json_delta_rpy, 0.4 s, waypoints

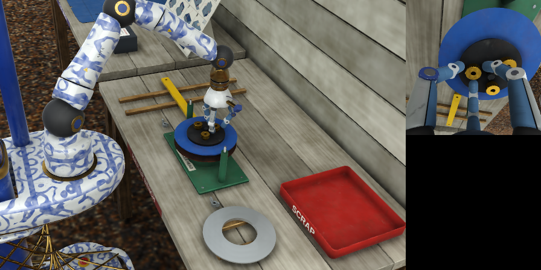R 541 3 134, 0 0 -100, -98 22 0, 36, tips 0 -26 147, 22 13 147, -22 13 147. Base. Camera -60 -1129 1063, 35 71 -61, 91 -40 6

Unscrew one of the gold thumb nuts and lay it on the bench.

{"arm": {"position": {"x": 0.1, "y": 0.1, "z": -0.2}, "rotation": {"roll": 0.0, "pitch": 0.0, "yaw": 0.9}, "grip": 0.17, "thumb": {"thumb_x": 0.0, "thumb_y": 6.4, "thumb_z": 0.0}, "index": {"index_x": -5.3, "index_y": -3.2, "index_z": 0.0}, "middle": {"middle_x": 5.0, "middle_y": -3.0, "middle_z": 0.0}}, "base": {"forward": -0.1, "left": 0.1, "turn_left": 0.0}}
